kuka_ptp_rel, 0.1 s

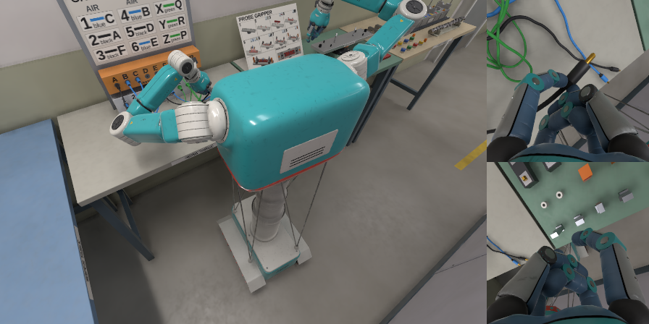R joints 80 99 -58 114 -72 88 17, 402 -403 1117, 19 7 -98, -92 -33 -21, 0, tips 0 18 95, 15 0 123, 0 -16 67, -15 0 123. L joints 47 45 -32 128 -108 87 10, 395 111 994, 22 -51 -83, 35 -76 55, 0, tips 0 -18 95, 10 0 122, 0 16 67, -7 0 122. Torso joints 445. Base. Camera -438 388 1597, 55 -30 -78, -46 -89 1

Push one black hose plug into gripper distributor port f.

L: PTP_REL {A1 0.74, A2 0.89, A3 1.23, A4 0.14, A5 -0.93, A6 1.36, A7 4.95}
